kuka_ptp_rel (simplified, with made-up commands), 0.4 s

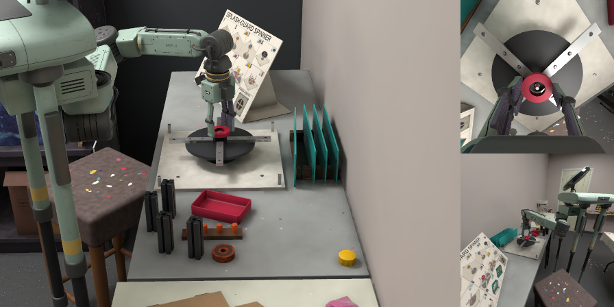R joints -67 99 76 125 -106 -96 15, 605 23 94, 0 0 -100, -97 -26 0, 53. Torso joints 618. Base. Camera -196 -1456 908, 43 77 -47, 87 -50 -2

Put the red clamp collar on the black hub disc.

PTP_REL {A1 0.12, A2 -0.65, A3 0.95, A4 0.30, A5 1.06, A6 0.45, A7 -0.15}
GRIP(43.4)
